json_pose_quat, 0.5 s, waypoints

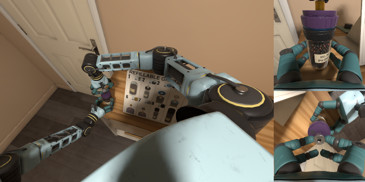R 516 -78 1017, 5 -1 -100, 6 100 0, 18, tips 19 -17 108, 19 17 109, -19 9 105, -19 -9 105. L 495 -75 929, 48 -86 -17, -88 -48 0, 49, tips 18 32 131, 19 -33 131, -19 -34 131, -19 33 131. Base. Head -35 57. Camera 111 -40 1555, 45 -31 -84, -57 -82 0
{"right": {"position": [0.516, -0.078, 1.017], "rotation": [0.023, 0.031, 0.999, -0.002], "gripper": 0.018, "thumb": [0.019, -0.017, 0.108], "index": [0.019, 0.017, 0.109], "middle": [-0.019, 0.009, 0.105], "ring": [-0.019, -0.009, 0.105]}, "left": {"position": [0.495, -0.075, 0.929], "rotation": [0.327, 0.659, -0.389, 0.554], "gripper": 0.049, "thumb": [0.018, 0.032, 0.131], "index": [0.019, -0.033, 0.131], "middle": [-0.019, -0.034, 0.131], "ring": [-0.019, 0.033, 0.131]}, "base": [0.000, 0.000, 0.000], "head": [-0.605, 0.992]}

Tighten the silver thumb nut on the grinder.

{"right": {"position": [0.515, -0.069, 1.016], "rotation": [0.023, -0.201, 0.979, 0.007], "gripper": 0.022, "thumb": [0.019, -0.020, 0.108], "index": [0.019, 0.020, 0.109], "middle": [-0.019, 0.012, 0.105], "ring": [-0.019, -0.012, 0.105]}, "left": {"position": [0.494, -0.076, 0.927], "rotation": [0.327, 0.658, -0.391, 0.554], "gripper": 0.034, "thumb": [0.019, 0.000, 0.120], "index": [0.020, 0.017, 0.104], "middle": [-0.018, 0.017, 0.104], "ring": [-0.018, -0.017, 0.103]}, "base": [0.000, 0.000, 0.001], "head": [-0.603, 0.991]}
